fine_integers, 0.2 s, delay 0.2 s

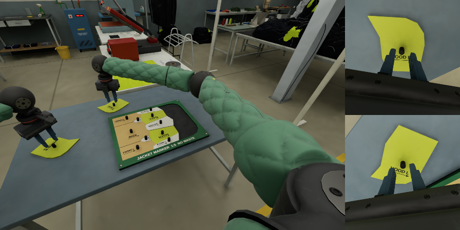R 943 -96 42, 0 0 -100, -50 -87 0, 31. L 755 200 40, 0 0 -100, -57 82 0, 30. Base. Camera 140 -41 529, 67 -38 -63, -49 -87 1
94336,-9626,4226,30327,-8129,22,3051,75468,20017,4025,9368,-29984,49,2954,0,0,0

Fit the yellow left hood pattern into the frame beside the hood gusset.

94398,-9833,4145,30325,-8122,31,3051,75489,20048,3996,9368,-29974,59,2954,0,2,1
